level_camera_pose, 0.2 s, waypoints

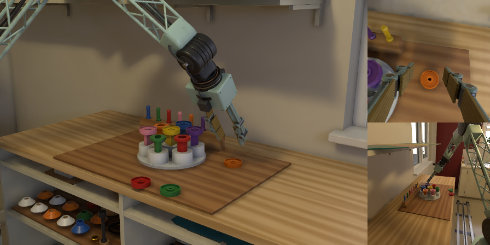R 149 428 1377, 34 83 45, 79 2 -62, 72. Base. Camera 1423, 0 27 96, 100 0 0
R537607594534583545579502438072 B500500500

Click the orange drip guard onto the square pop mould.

R539616593536582545578500437072
